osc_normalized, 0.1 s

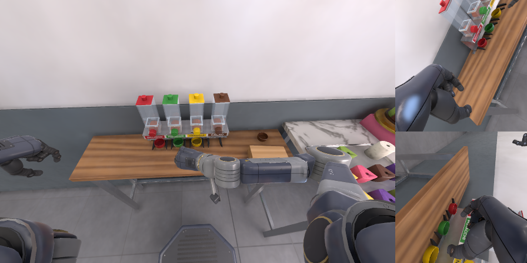R 407 26 921, 74 0 -68, -1 100 0, 42, tips 15 7 124, 15 86 126, 6 43 74, -10 40 66, -22 39 60. L 316 430 1052, 8 15 -98, -87 49 0, 18, tips 15 -23 124, 15 -70 125, 6 -43 75, -9 -40 66, -21 -39 60. Base. Camera 110 -2 1420, 65 -3 -76, -4 -100 0

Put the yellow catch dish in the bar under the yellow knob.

[-0.022, 0.000, 0.019, 0.000, 0.000, 0.000, 0.11, 0.000, 0.000, 0.000, 0.000, 0.000, 0.000, 0.000, 0.000, 0.000, 0.000, 0.000, 0.000, 0.000, 0.000, 0.000, 0.000, 0.000, 0.000, 0.000, 0.000, 0.000, 0.62, 0.000, 0.000, 0.000, 0.000, 0.000, 0.000, 0.000, 0.000, 0.000, 0.000, 0.000, 0.000, 0.000, 0.000, 0.000, 0.000, 0.000, 0.000]
